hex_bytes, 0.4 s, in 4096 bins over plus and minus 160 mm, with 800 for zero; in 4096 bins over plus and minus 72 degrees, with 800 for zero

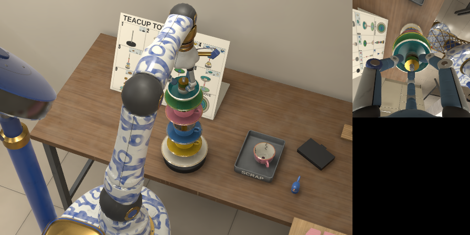R -1 1301 1191, 0 100 0, -53 0 -85, 38, tips 0 -28 146, 24 13 147, -23 13 146. Camera 1686, -1 78 63, 100 2 0

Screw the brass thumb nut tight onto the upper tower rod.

8078017FB7FE8007EACC380085B8007BF7D87F48337E8801
